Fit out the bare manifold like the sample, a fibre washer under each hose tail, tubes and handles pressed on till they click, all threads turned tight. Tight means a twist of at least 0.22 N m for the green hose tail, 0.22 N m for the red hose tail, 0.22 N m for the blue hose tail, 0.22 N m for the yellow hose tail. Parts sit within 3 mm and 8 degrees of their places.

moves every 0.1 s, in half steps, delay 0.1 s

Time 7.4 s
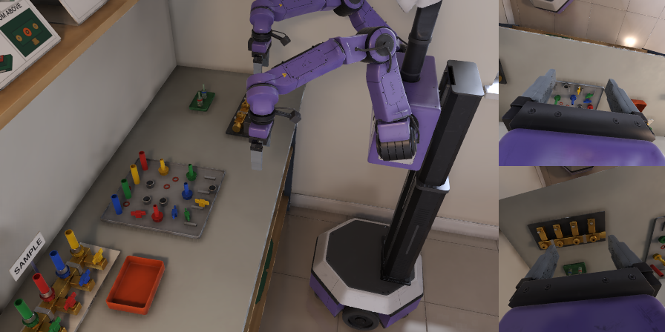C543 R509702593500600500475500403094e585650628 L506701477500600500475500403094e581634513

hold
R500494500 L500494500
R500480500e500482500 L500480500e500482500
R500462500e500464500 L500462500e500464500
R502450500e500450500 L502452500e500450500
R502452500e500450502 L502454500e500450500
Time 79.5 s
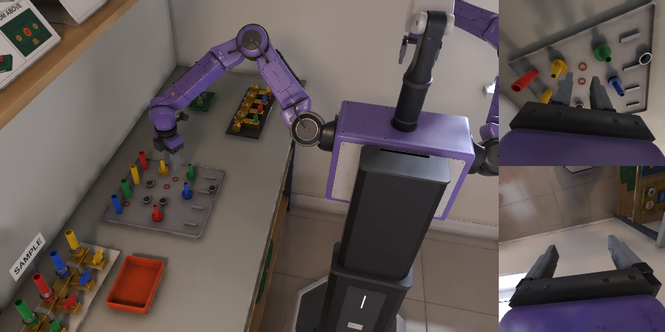C543 R645691588500600500403500526094e680640511 L433742514500600500573500431034e502643535

hold
L500530500
L502560500500498502500
L502576498e471534506
L500572500e473532505
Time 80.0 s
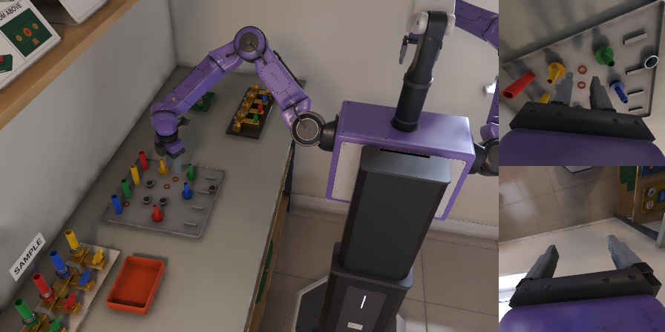C543 R645691588500600500403500526094e680640511 L434749514500600500573501432034e500645535

L500554500
L500538500
L500522500
L500512498
L500506500
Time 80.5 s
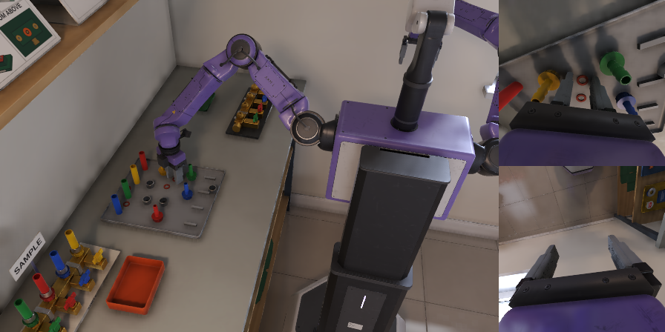C543 R645691588500600500403500526094e680640511 L433759514499600500573501432034e495650535

hold
L500502500500500500484
hold
hold
hold
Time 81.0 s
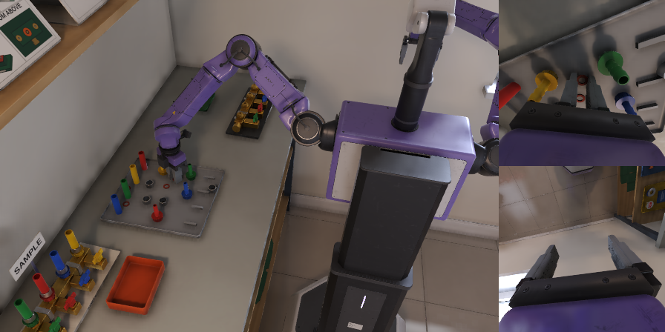C543 R645691587500600500403500526094e680640511 L434760514499600500573501432020e494651535

L500500502500500500497
hold
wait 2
L500480500
L500456500
L502430502
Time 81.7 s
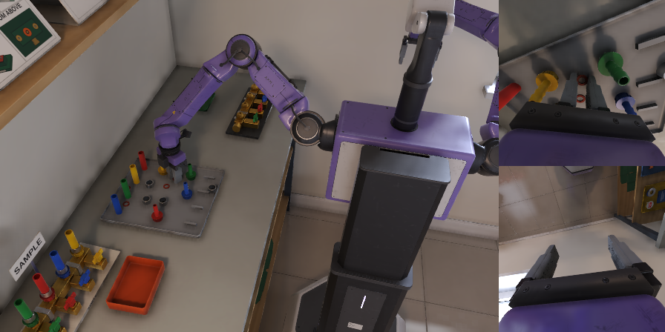C543 R645691588500600500403500526094e680640511 L434759514500600500573500432020e495650535

L507418507
L524416530500504500500
L541422555500508500500
L557438577498512500500e587468528
L566452587500512498500e587476530
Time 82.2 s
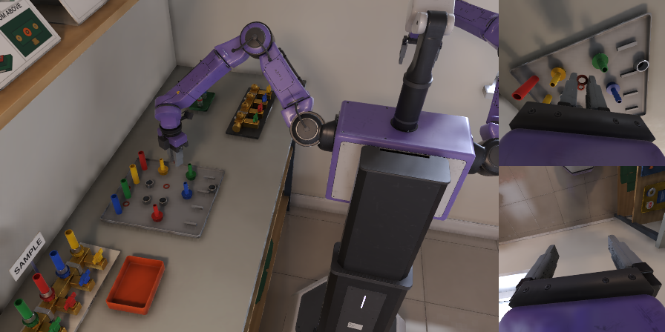C543 R645691587500600500403500526094e680640511 L437741519499600501572501430020e506641537

L569466593500512498500
L569474595500512498500
L571480596500514500500
L571482596502514500500
L572486598502514500500e571498509
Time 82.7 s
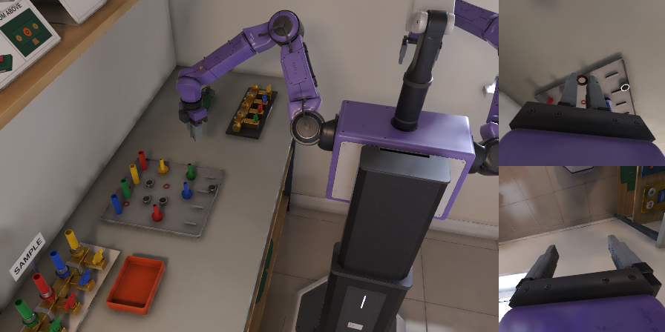C543 R645691588500600500403500526094e680639511 L453733541499600500564500424020e527637543

L572490598502514498500e565504510
L570494599500514498500
L570496599500514498500
L569500597500514500500
L571504594502514500500e544514508
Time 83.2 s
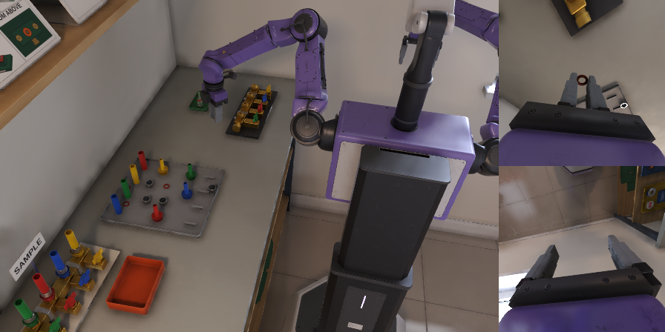C543 R645691588500600500403500526094e680639511 L470730564499600500555500417020e542637545

L568508591502512500500e539518511
L563512586502512498500e531520512
L552518571502510498500
L539524554
L523528532502504500500
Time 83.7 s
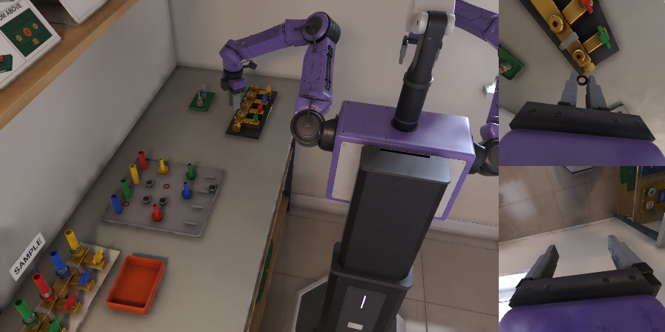C543 R645691588500600500403500526094e680640511 L485732585499600500547500412020e551641547

L511530516
L503526506
L500518500500500500500
L500508500
hold
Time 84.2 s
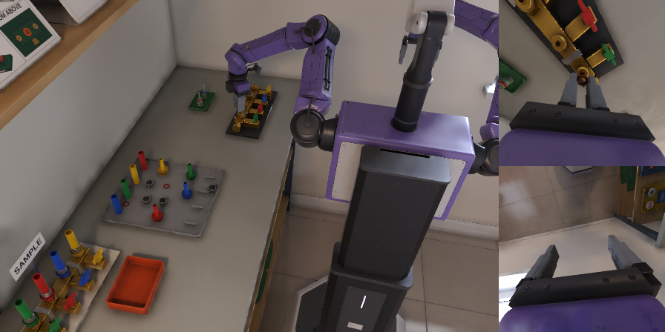C543 R645691588500600500403500526094e680640511 L488739589500600501545501411020e551644550

hold
hold
L502510500
L502522500
L502526498
L500520498
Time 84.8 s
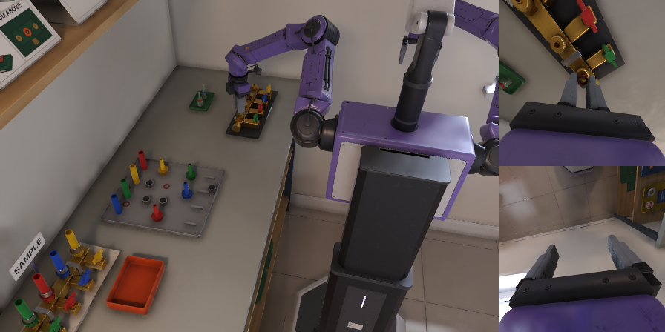C543 R645691587500600500403500526094e680640511 L488741589499600501545501411020e551645550

L500514500
L502510500
L502506500
L500504500
hold
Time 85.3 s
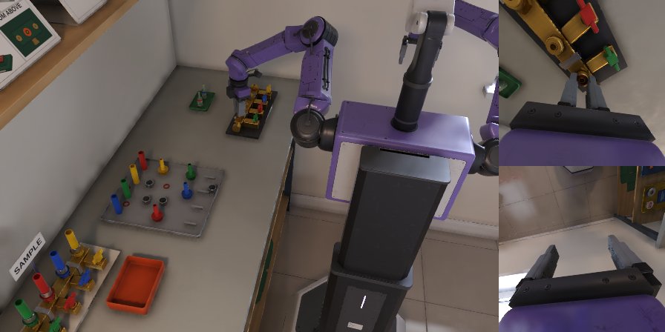C543 R645691588500600500403500526094e680640511 L489744589500600500545501411020e550646551

hold
L500502500500500500513
hold
hold
hold
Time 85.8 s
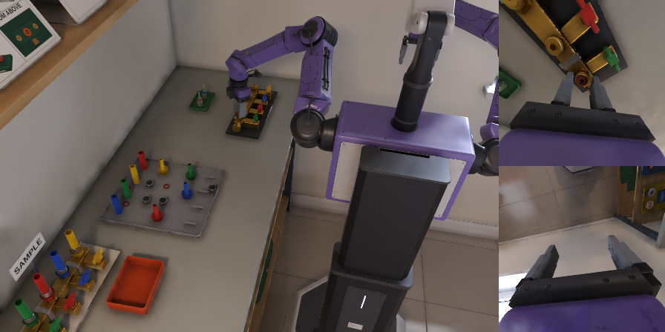C543 R645691588500600500403500526094e680640511 L488745589500600500545501411033e550646551

L500496498
L495482493
L489466484
L470466459e493480487
L453476434e482482489
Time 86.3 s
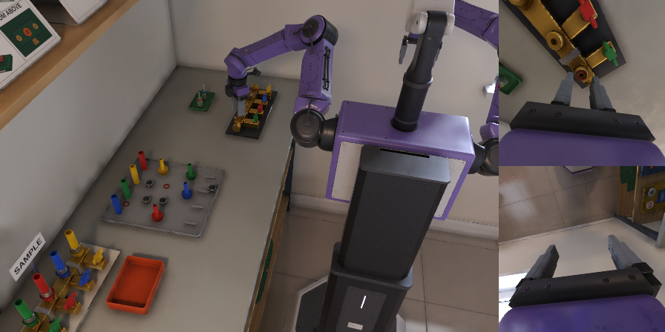C543 R645691588500600500403500526094e680640511 L487741587499600501545501411033e550645550

L436488412e466482490
L426492402e455480488
L423494397e447482488
L423494397e443486489
L425496396e439490489
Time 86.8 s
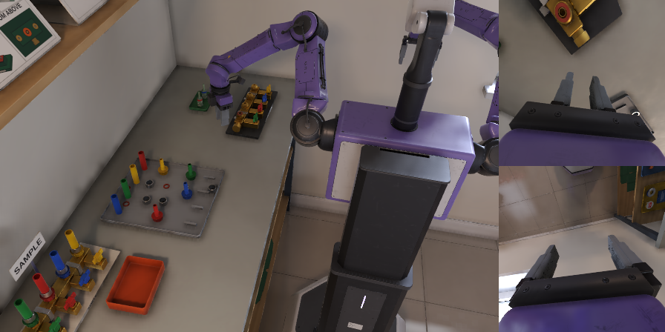C543 R645691588500600500403500526094e680640511 L471738566500600501545501411033e542640547

L425498396e437492488
L425498396e432496485
L423498397e427498481
L423498397e425502480
L423500397
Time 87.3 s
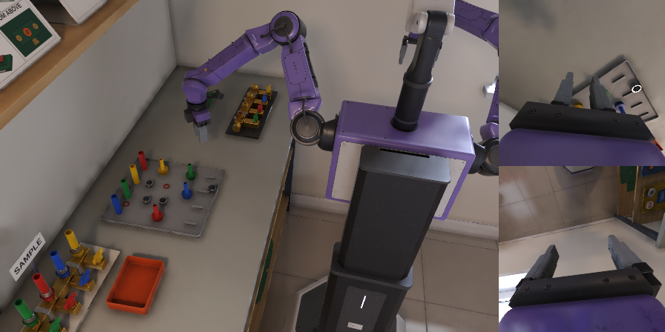C543 R645691588500600500403500526094e680640511 L453737542500600501545501411033e526638544

L425502396
L425502396
L426502400
L429504406e427522467
L440506420
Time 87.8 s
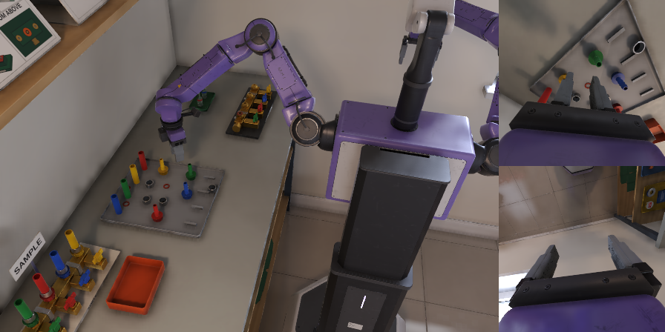C543 R645691588500600500403500526094e680639511 L436738517500600501545501411033e507639536

L451508436
L468514459
L481520475
L492516489
hold
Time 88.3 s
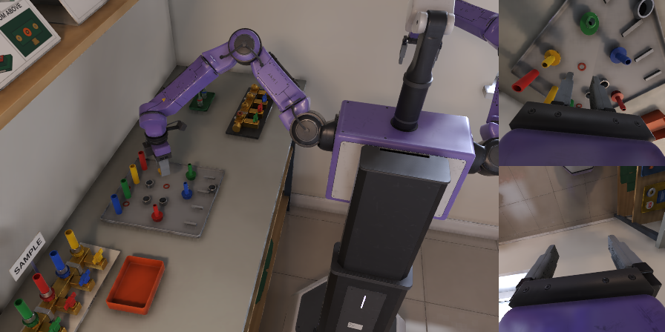C543 R645691587500600500403500526094e680639511 L427741505500600501545501411033e496644530

hold
hold
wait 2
L500530502498498498500
L501560504
L500578502
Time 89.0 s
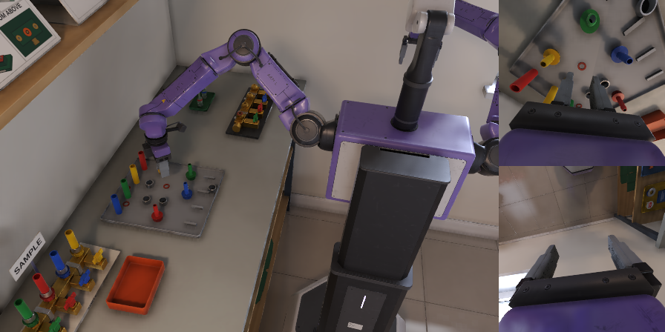C543 R645691587500600500403500526094e680639511 L427743505500600500545500411033e495645530

L498572502
L500556500
L500538500
L502522500
L500512500
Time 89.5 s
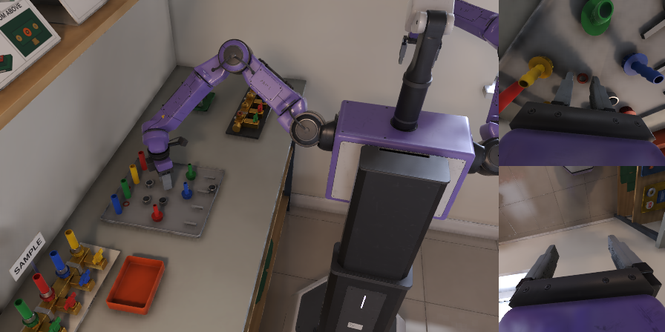C543 R645691588500600500403500526094e680639511 L427758506501600499546499411033e489652529

hold
hold
L500502498500500500485
hold
hold
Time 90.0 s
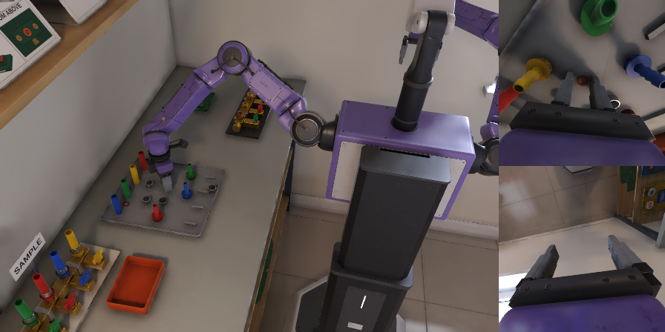C543 R645691588500600500403500526094e680639511 L427760506500600500546500411021e488652529

hold
L500500500500498500496
hold
L500500500500500500500
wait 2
L502478500
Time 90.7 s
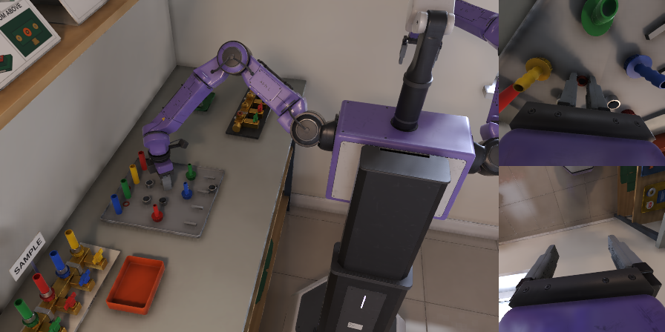C543 R645691588500600500403500526094e680639511 L427760506500600500546500411021e488652529

L505452503
L511426516e540466519
L523416534
L540418558
L554428579
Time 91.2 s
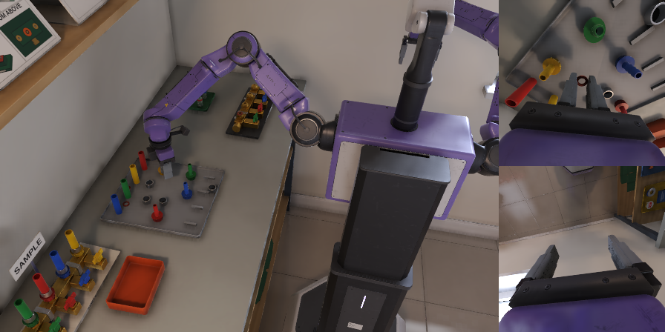C543 R645691587500600500403500526094e680639511 L429746510500600500546500411021e495647532

L563442594
L568454601
L571466604e588482532
L571474606e585490530
L572482608e581494527
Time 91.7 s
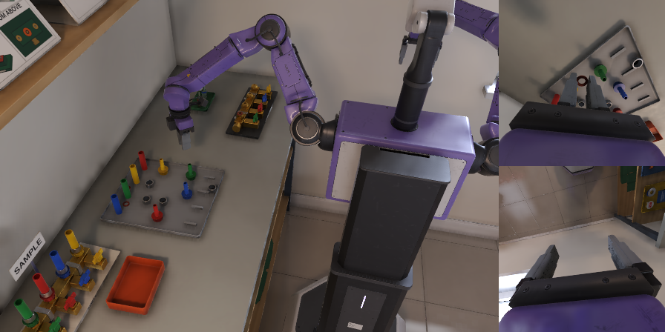C543 R645691587500600500403500526094e680639511 L444734532500600499546500411021e515638539

L572486610e575496520
L574490610e570500517
L574492610e568504515
L572496608502502500500e562508515
L572498610e556510514
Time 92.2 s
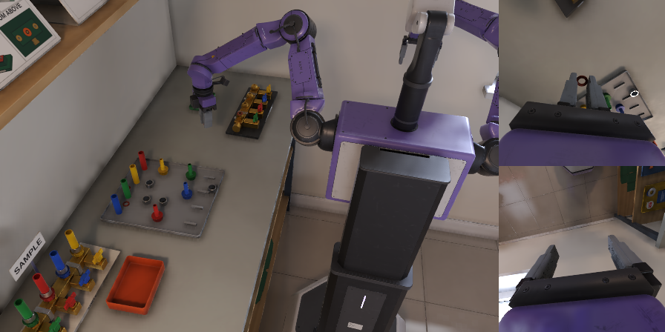C543 R645691588500600500403500526094e680640511 L461731558500600499546499411021e534638545

L572500608e549514513
L572502610e543516514
L572506608e538520515
L572508608e534522516
L569510605e528526517
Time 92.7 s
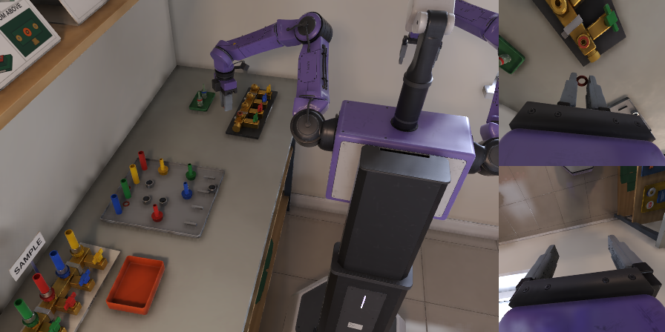C543 R645691588500600500403500526094e680639511 L478732583500600499545500411021e546641548

L566512599e522528518
L557512585e515526515
L545514567e509524515
L529520545
L515524526
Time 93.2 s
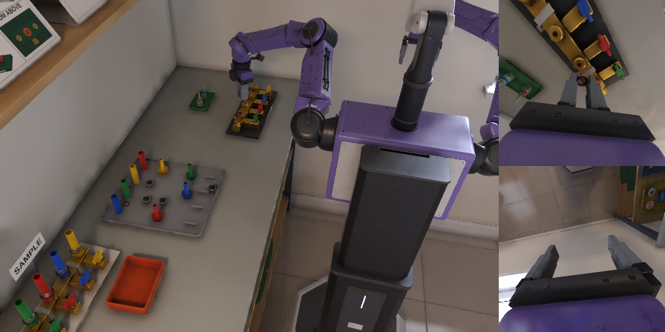C543 R645691588500600500403500526094e680640511 L492735604500600500545500411021e551648553

L506522511
L503514504
L500508500
hold
hold
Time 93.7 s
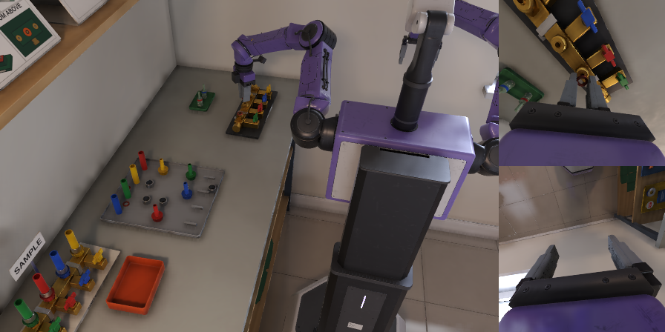C543 R645691588500600500403500526094e680639511 L493739606500600500545500411021e550650554

hold
L502510500
L504520499
L504524499
L502520500
L500514500
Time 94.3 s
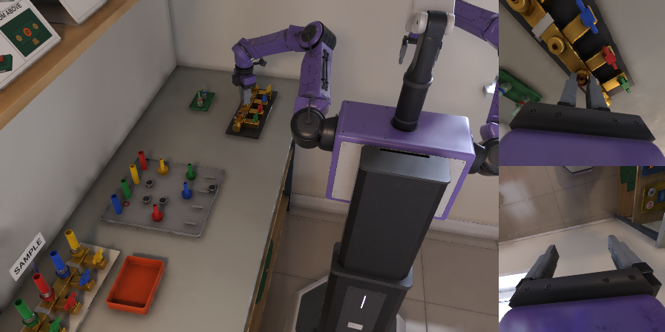C543 R645691588500600500403500526094e680640511 L494742606500600500545500411021e550652555

L500510500
L500508500
L500506500
hold
hold
